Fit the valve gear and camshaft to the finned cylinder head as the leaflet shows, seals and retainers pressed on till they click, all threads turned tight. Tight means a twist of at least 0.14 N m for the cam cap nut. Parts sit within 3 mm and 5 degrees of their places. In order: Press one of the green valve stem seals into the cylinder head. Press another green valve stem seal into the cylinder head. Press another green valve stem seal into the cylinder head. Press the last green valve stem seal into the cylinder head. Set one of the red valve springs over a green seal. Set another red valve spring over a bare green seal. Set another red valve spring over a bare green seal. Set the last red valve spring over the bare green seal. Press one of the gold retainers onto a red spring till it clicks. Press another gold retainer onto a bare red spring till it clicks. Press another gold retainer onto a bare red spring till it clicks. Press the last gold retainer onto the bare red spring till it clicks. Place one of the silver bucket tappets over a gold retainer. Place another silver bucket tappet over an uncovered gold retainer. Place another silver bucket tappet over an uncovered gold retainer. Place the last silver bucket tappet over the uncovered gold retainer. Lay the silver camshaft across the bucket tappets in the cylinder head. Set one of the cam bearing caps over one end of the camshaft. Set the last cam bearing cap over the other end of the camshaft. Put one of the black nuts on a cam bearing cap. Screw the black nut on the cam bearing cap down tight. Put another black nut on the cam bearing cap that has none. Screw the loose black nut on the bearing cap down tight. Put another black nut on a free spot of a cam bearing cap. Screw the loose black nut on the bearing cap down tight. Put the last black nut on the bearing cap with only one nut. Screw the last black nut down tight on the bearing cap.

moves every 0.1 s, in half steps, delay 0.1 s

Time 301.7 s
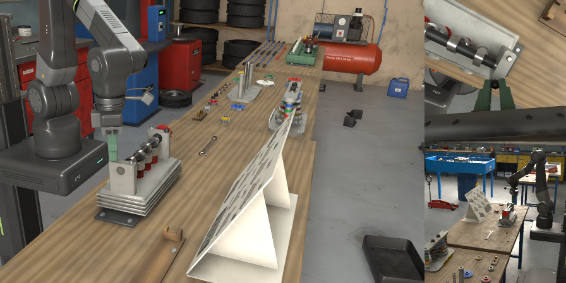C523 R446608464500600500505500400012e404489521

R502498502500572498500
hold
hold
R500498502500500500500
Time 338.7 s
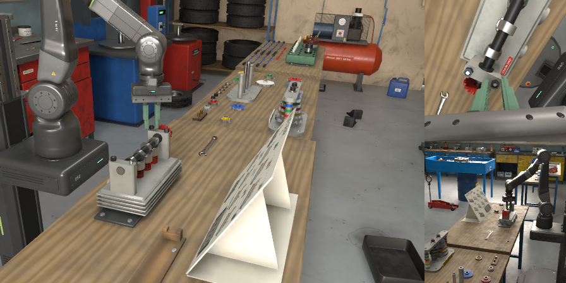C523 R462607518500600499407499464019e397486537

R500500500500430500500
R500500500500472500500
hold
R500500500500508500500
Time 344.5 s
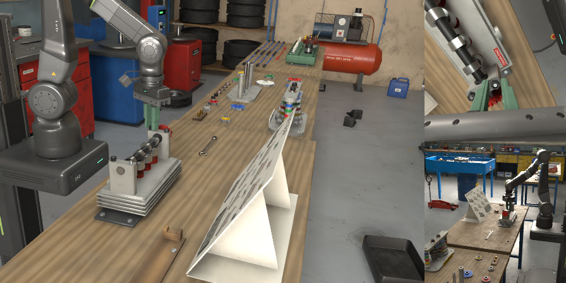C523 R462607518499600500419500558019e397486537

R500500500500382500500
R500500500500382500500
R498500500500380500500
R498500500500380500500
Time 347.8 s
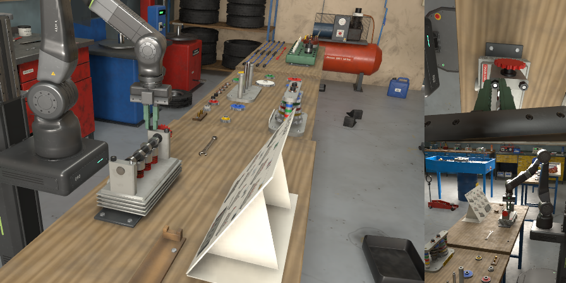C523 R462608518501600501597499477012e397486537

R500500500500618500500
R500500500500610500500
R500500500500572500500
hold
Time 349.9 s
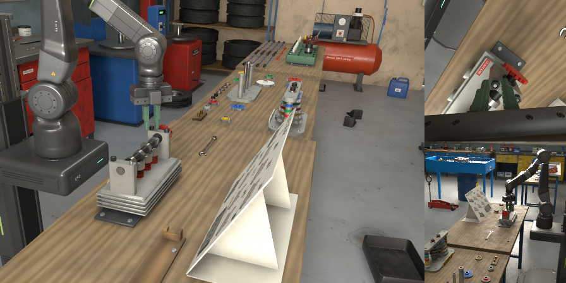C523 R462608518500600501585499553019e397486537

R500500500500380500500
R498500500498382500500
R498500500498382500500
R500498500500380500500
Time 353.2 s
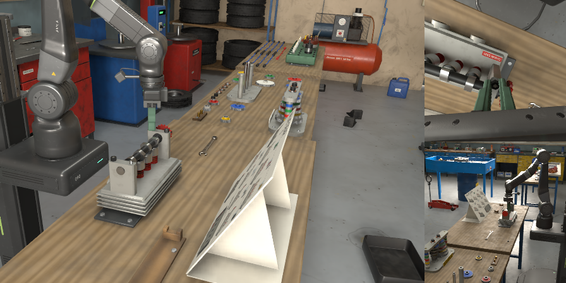C523 R462608518499600501504499600012e398486537

R500500500500612500500
R500500500500614500500
R500500500500614500500
R500500500500614500500
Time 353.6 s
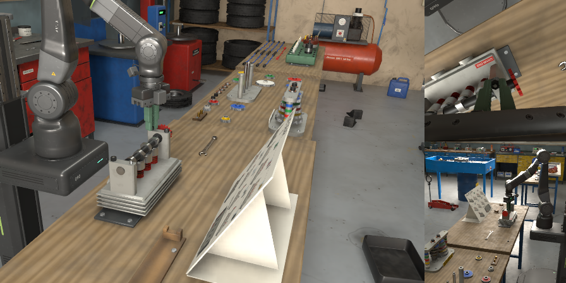C523 R462608518500600501569499572012e398486537

R500500500500612500500
R500500500500612500500
R500500500500600500500
R500500500500578500500
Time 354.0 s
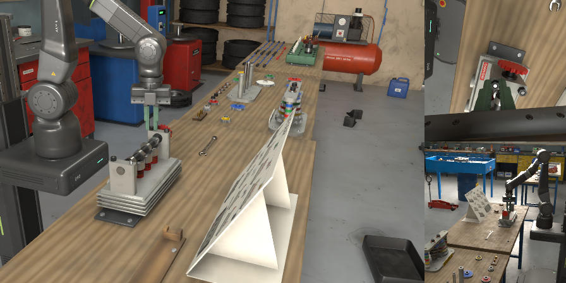C523 R462608518500600501600500499012e397486537

R500500500500562500500
R500500500500556500500
R500500500500554500500
R500500500500554500500
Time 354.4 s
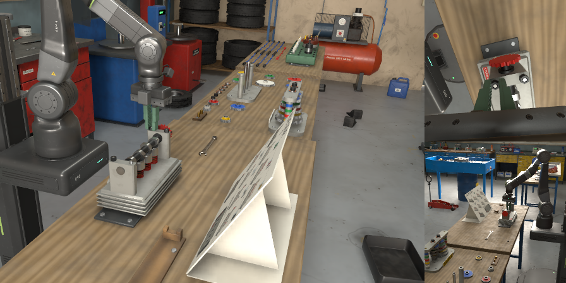C523 R462608518500600500589500455012e397486537

R500500500500544500500
hold
R500500500500508500500
hold
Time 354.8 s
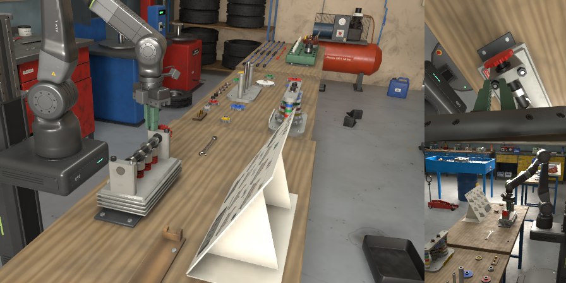C523 R462608518500600500576500435013e397486537

hold
R500500500500514500500
R500500500500526500500
R500500500500530500500
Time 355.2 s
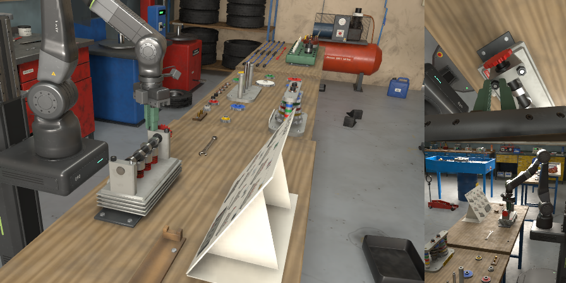C523 R462608518500600500572500430013e397486537

R500500500500530498500
R500500500500520498500
R498500500500508500500
hold
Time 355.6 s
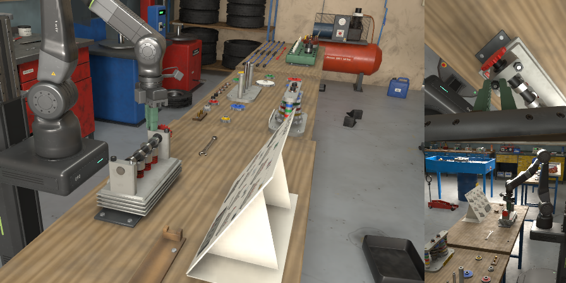C523 R462608518501600500560500420014e397486537

hold
R498500500500500500512
hold
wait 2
R500498500
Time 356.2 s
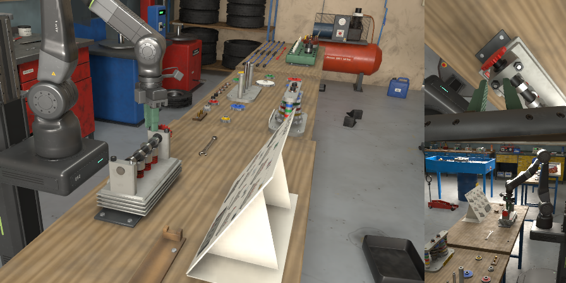C523 R462608518501600500560500420026e397486537

hold
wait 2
R500484500
R502470498
R510472496500488500500
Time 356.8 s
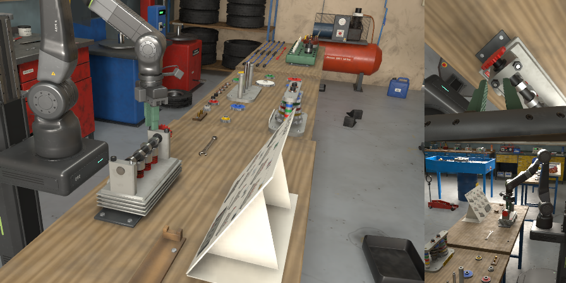C523 R462606518501600500560500420026e396486537

R522484493500476500500
R532494491500470502500
R534498491500468502500
R532500491500466500500
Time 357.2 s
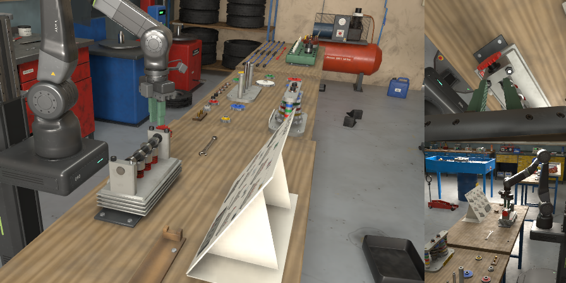C523 R467603516500600500572500431026e397486537

R530500491498468500500
R524508493498476500500
R516516496500484500500
R508524498
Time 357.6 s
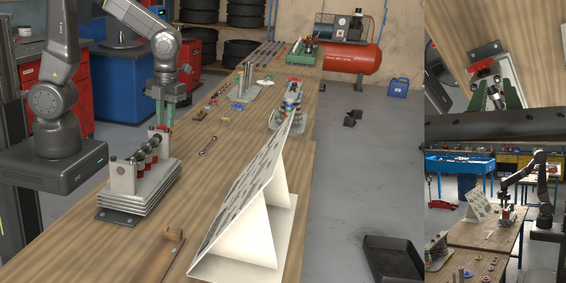C523 R473604515500600500585500447026e404487536

R502524500500496498500
R498516500
R498504500500500500500
hold
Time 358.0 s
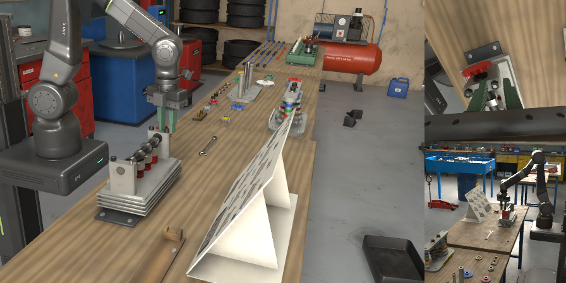C523 R474608515500600500586500450026e408488536

R498498500500500500474
R498500500
hold
hold
hold
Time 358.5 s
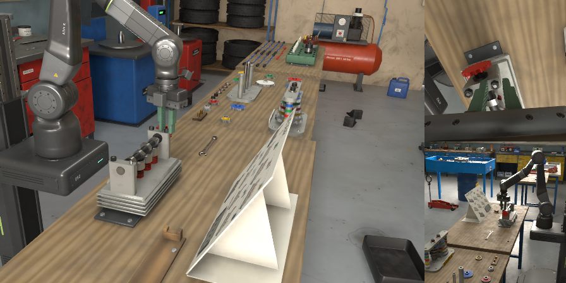C523 R474608515500600500586500450013e408488536

hold
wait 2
R500498500500516500500
R500498500500532500500
R500498500500540500500
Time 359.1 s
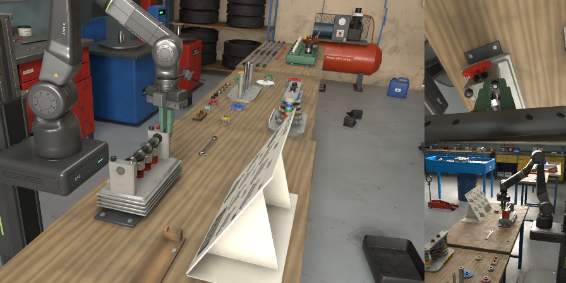C523 R474608515500600500583500444013e408488536

R500498500500540500500
R500498500500540500500
R500498500500538498500
R500498500500524498500
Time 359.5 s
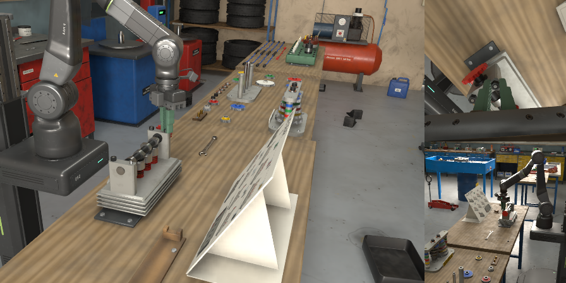C523 R474608515500600500564500423014e408488536

R498500500500510500500
hold
hold
hold
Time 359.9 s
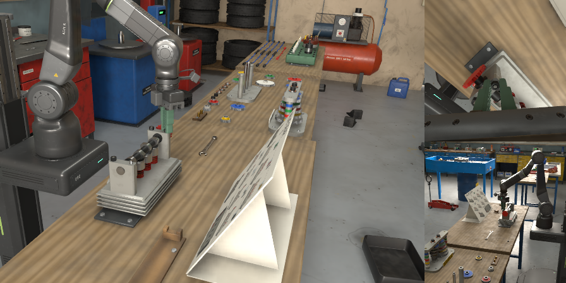C523 R474608515500600500558500419014e408488536

hold
hold
R496500498
hold
hold
R498500500500500500500
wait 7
R498500500500500500512
hold
hold
hold
hold
hold
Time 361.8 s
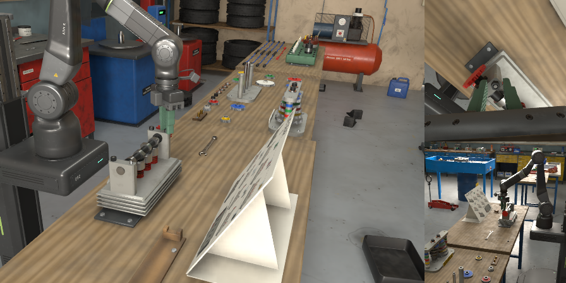C523 R474608515500600500559500419026e408488536

R500498500
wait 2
R498496500
R498480500
R496462502500498500507
R496460516500484500500
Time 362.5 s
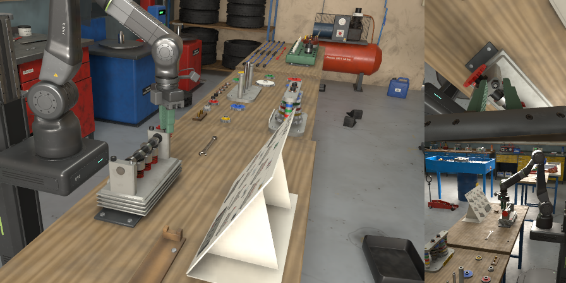C523 R474607515500600500559500419026e406488536

R497468534500466500500
R497488548500450500500
R496504554500440500500
R496514558500436500500
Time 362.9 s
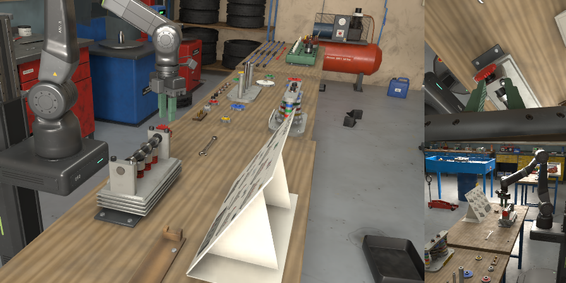C523 R473601522500600500579500438033e400486538

R496514560500434500500
R494516560500434500500
R494516560502436500500
R496516560502436500500
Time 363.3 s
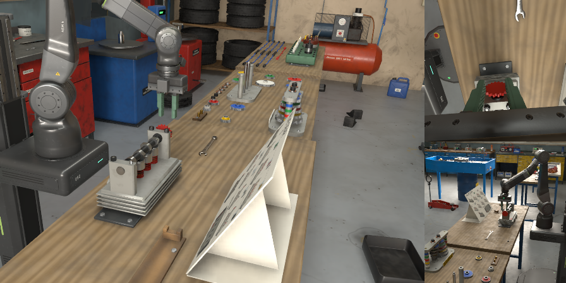C523 R472604535500600499598500482033e401487541

R496516560500436500500
R496516560500434500500
R496516560502434500500
R496516558502436500500
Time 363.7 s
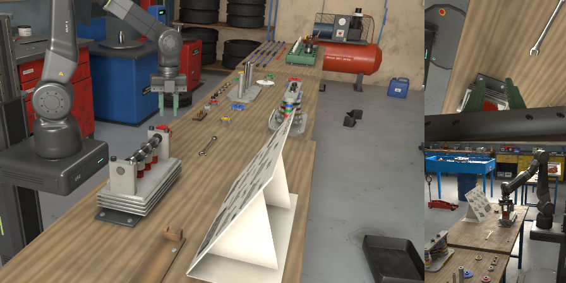C523 R471607548500600500595500530033e403487544

R496518558500436500500
R494518560500434500500
R494520560502434500500
R496520560502436500500
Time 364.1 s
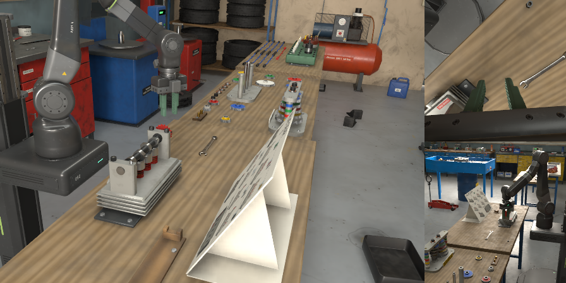C523 R471611559500600500574500567033e405488548

R496520560500436500500
R496522560500436500500
R496522560502436500500
R496522558502434500500
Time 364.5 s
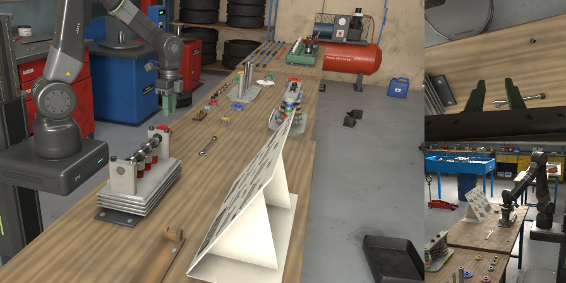C523 R470616572500600500535500594033e409489554

R494522558500434500500
R494524558500436500500
R496524560500436500500
R496524558502434500500
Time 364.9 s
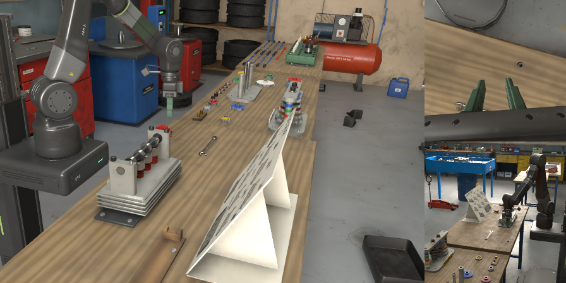C523 R469621587500600500482500598033e414493564

R496524556502436500500
R495526550500444500500
R495530540500456500500
R497536522500474500500
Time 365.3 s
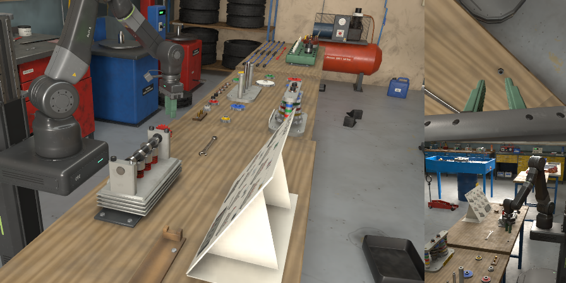C523 R468626598500600500445500583033e417496570

R500536506
R500524498
hold
R498498498502500500500
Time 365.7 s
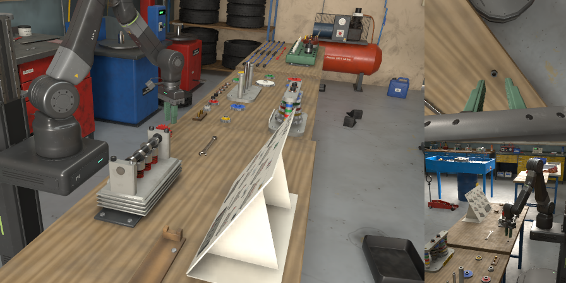C523 R468633601500600499435500576033e421499576

hold
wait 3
R500498498
R502498498
hold
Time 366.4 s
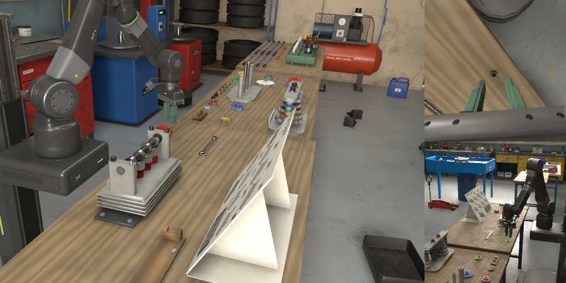C523 R468633601500600500435500576033e421499576

hold
hold
R498506498500512500500
R498514496500524500500
